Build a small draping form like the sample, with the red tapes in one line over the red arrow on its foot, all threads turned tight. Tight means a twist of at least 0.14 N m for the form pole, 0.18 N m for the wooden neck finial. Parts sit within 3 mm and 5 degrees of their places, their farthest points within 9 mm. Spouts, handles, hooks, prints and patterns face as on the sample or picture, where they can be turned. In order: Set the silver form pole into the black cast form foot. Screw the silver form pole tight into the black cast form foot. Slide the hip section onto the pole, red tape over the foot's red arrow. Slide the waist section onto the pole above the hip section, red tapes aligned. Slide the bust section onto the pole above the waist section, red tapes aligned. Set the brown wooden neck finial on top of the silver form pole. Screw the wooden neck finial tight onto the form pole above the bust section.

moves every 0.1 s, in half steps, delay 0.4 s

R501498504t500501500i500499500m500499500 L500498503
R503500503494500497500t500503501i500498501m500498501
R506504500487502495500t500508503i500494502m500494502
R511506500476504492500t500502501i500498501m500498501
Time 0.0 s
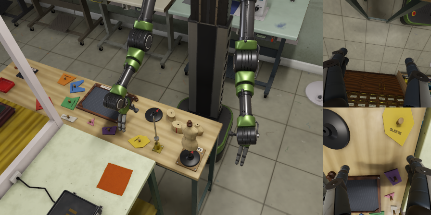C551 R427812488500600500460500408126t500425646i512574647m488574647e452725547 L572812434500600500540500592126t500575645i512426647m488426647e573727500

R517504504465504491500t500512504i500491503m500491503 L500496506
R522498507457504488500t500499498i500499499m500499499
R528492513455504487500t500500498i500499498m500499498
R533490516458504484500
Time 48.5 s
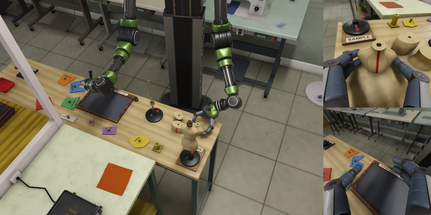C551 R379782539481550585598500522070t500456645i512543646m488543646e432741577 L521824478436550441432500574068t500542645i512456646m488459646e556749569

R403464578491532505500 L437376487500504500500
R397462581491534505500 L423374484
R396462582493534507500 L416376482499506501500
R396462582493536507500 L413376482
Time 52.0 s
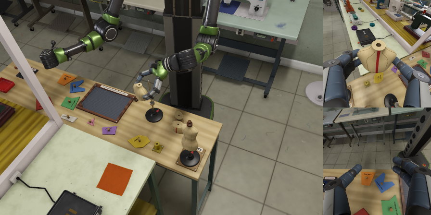C551 R333765574522561576594507467070t500456645i512543646m488543646e402734583 L458727462430550449441499581068t500542645i512456647m488459646e535739548

B507545535
B508554543
B508559548
B508563551
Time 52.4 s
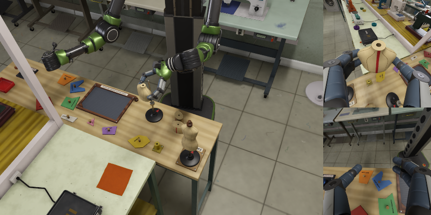C551 R339766566520561577595507470070t500456645i512543646m488543646e413734575 L468727458432550447438500579068t500542645i512456647m488459646e547739546

B508565552
B508564551
B508560549
B508555545
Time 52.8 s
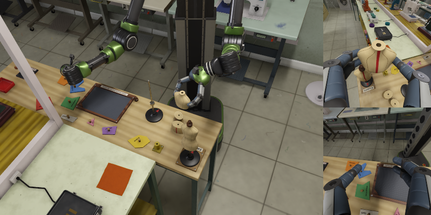C551 R373765535509561579598508483070t500456645i512543646m488543646e445734554 L516727445439550438428499570068t500542645i512456647m488459646e581739544

B507549540
L497498503 B506540532
B505529524
B503516514
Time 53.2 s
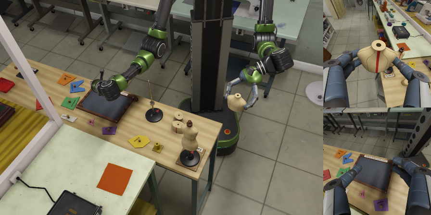C551 R414765508497561579600507498070t500456645i512543646m488543646e481734537 L568727441449550430419499558068t500542645i512456647m488459646e617739547

hold
hold
hold
hold
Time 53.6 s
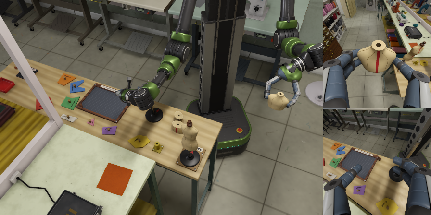C551 R441764495489561579599508507070t500456645i512543646m488543646e500734530 L601727441455549426414499551068t500542645i512456647m488459646e636739551

hold
hold
R508494503499500501500
R500498503
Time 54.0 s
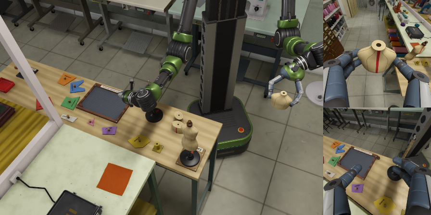C551 R438766494490561579599507507070t500456645i512543646m488543646e500734530 L598727441456550425414499551068t500542645i512456647m488459646e635739551

hold
hold
hold
hold
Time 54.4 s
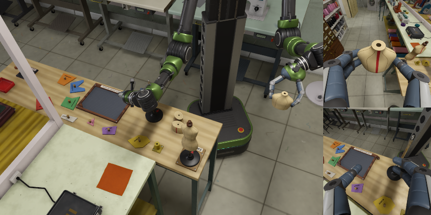C551 R440765494489561579599508507070t500456645i512543646m488543646e500734530 L600727441456550425414499551068t500542645i512456647m488459646e636739551

hold
hold
R503502503 L501504504
R500516503e499514496 L500516503e500516497
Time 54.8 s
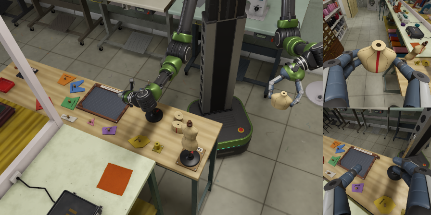C551 R439765494490561578599507507070t500456645i512543646m488543646e500734530 L599727441456550425414499551068t500542645i512456647m488459646e635739551

R500534503e499532496 L500532503e500534497
R501550504e499548496 L500550503e500548497
R503564503e500552497 L503564503e500556500
R503562503e500552497 L503564503e500556500
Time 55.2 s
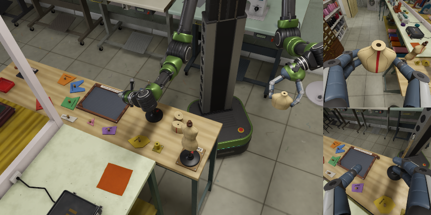C551 R440765494489561578599508507070t500456645i512543646m488543646e500734530 L600727441456550425414499551068t500542645i512456647m488459646e635739551

R503558503e499552496 L504558504e500554500
R503550503e499552496 L503550503e500552497
R501550504e499552496 L503550503e500552497
R501550504e499552496 L503550503e500552497
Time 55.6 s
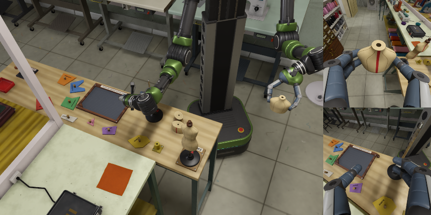C551 R439774494490561578599508507070t500456645i512543646m488543646e500742530 L599736441456550426414499551068t500542645i512456647m488459646e635748552

R501552501e499552496 L503552503e500552497
R501550501e499552496 L503550503e499552496
R501542501e499552496 L501544504e499552493
R503528503e500542497 L501528504e500538492
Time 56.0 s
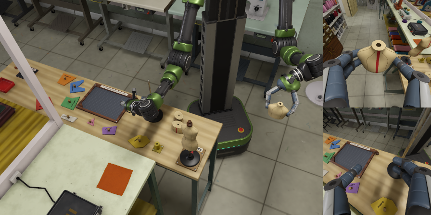C551 R440783494490561578599508507070t500456645i512543646m488543646e500751530 L599745441456550425414499551068t500542645i512456647m488459646e635757552

hold
hold
hold
hold
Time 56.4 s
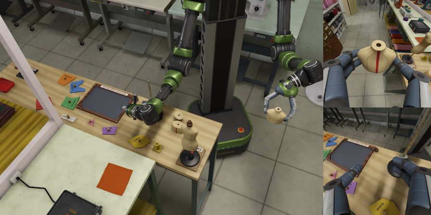C551 R439791494490561578599508507070t500456645i512543646m488543646e500760530 L599753441456550425414499551068t500542645i512456647m488459646e635765551

R520500504494496503500
R542500502488490505500 L501500501
R580500505480482508500
R611500509476474509500
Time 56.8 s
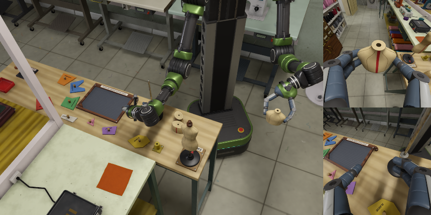C551 R440792494490561578599508507070t500456645i512543646m488543646e500761530 L599754441456550425414499551068t500542645i512456647m488459646e635766551

R631506516477468508500
R638512517484464506500
R633526506494464503500
R625538488507464499500
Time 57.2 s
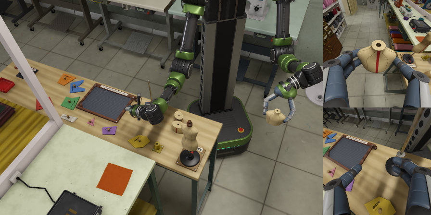C551 R447793494483566573599511513070t500456645i512543646m488543646e508767538 L599754441456550425414499551068t500542645i512456647m488459646e635766551

R616550467521466497500
R608556449530466497500
R603554438536468497500
R598550438537470499500
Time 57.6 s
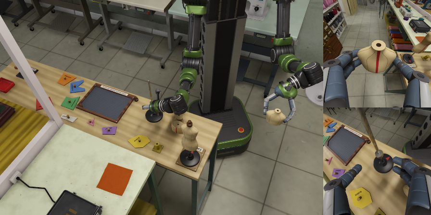C551 R468796495467571562594516531070t500456645i512543646m488543646e519774551 L600754442456550425414499551068t500542645i512456647m488459646e635766551

R583540448533476500500
R565530462527482500500
R541516479517490501500
hold
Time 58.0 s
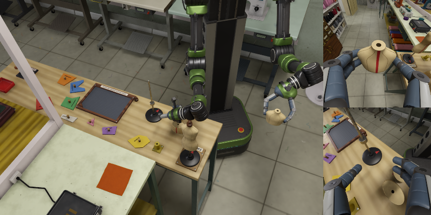C551 R485804487456561566586508550070t500456645i512543646m488543646e525772545 L599754441456550425414499551068t500542645i512456647m488459646e635766551

hold
R501500501
hold
hold
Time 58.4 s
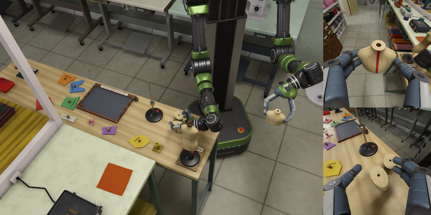C551 R495809481449550569581501559070t500456645i512543646m488543646e529769538 L600754441456550425414499551068t500542645i512456647m488459646e635766551

hold
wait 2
R497498503
hold
hold
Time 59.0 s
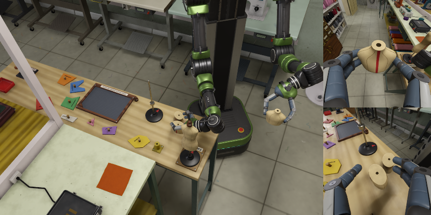C551 R496809481448550569580500559070t500456645i512543646m488543646e529769538 L600754441456550425414499551068t500542645i512456647m488459646e635766551

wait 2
R501522501
R501544501501498499500
R501566501
R500572500t500505500i500495500m500495500
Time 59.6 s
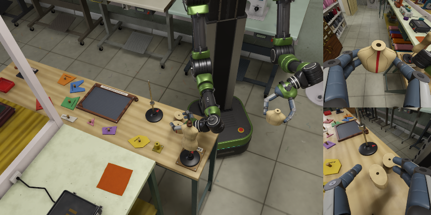C551 R495809481448550569580500559070t500456645i512543646m488543646e529769538 L600754441456550425414499551068t500542645i512456647m488459646e635766551

R501568501
R500558503t500506500i500495500m500495500
R500536503t500505500i500495500m500495500
R500518503t500505500i500495500m500495500
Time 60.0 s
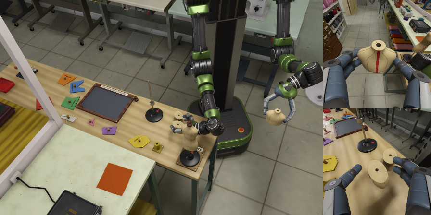C551 R495818480448550570580499560069t500456645i512543646m488543646e529768536 L600754441456550425414499551068t500542645i512456647m488459646e635766551

Rt500505500i500495500m500495500
Rt500505500i500495500m500495500
Rt500500501i500496500m500500501
Rt500499500i500496500m500501500
